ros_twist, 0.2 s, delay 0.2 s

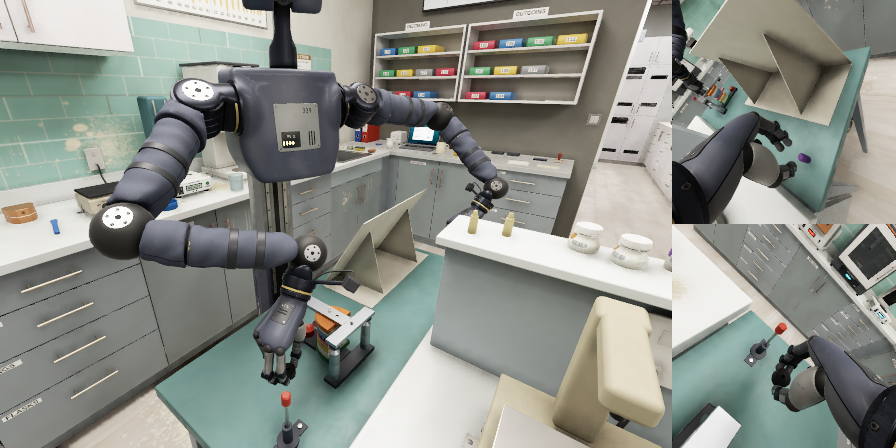R 459 -212 84, 0 0 -100, 47 -88 0, 21, tips 15 29 124, 24 65 125, 7 65 125, -10 41 56, -22 41 51. L 290 495 86, 0 0 -100, 33 95 0, 23, tips 15 -28 124, 24 -66 126, 6 -66 125, -10 -40 66, -21 -39 59. Base. Camera 867 -377 566, -77 51 -39, 55 84 1

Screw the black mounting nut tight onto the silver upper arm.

right_twist: {linear: {x: -0.051, y: 0.078, z: 0.102}, angular: {x: -0.01, y: -0.01, z: 1.40}}
right_gripper: {position: 0.006}
right_thumb: {thumb_x: 0.000, thumb_y: 0.000, thumb_z: 0.000}
right_index: {index_x: 0.000, index_y: 0.000, index_z: 0.000}
right_middle: {middle_x: 0.000, middle_y: 0.000, middle_z: 0.000}
right_ring: {ring_x: 0.000, ring_y: 0.000, ring_z: 0.000}
right_little: {little_x: 0.000, little_y: 0.000, little_z: 0.000}
left_twist: {linear: {x: 0.000, y: 0.000, z: 0.000}, angular: {x: 0.00, y: 0.00, z: 0.00}}
left_gripper: {position: 0.023}
left_thumb: {thumb_x: 0.000, thumb_y: 0.000, thumb_z: 0.000}
left_index: {index_x: 0.000, index_y: 0.000, index_z: 0.000}
left_middle: {middle_x: 0.000, middle_y: 0.000, middle_z: 0.000}
left_ring: {ring_x: 0.000, ring_y: 0.000, ring_z: 0.000}
left_little: {little_x: 0.000, little_y: 0.000, little_z: 0.000}
cmd_vel: {linear: {x: 0.000, y: 0.000}, angular: {z: 0.00}}
